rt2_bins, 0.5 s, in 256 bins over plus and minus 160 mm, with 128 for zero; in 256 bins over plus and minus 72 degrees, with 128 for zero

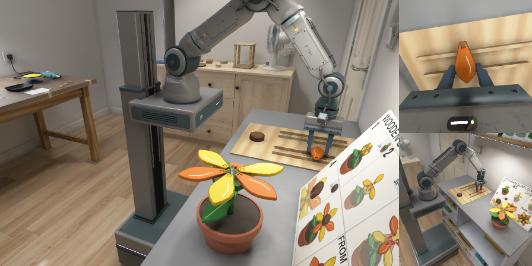R 611 -74 38, 0 1 -100, -100 5 0, 44. Base. Camera 554 -963 460, -36 84 -41, 92 40 0

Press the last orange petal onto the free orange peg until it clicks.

0 99 65 174 129 128 130 180 128 128 128
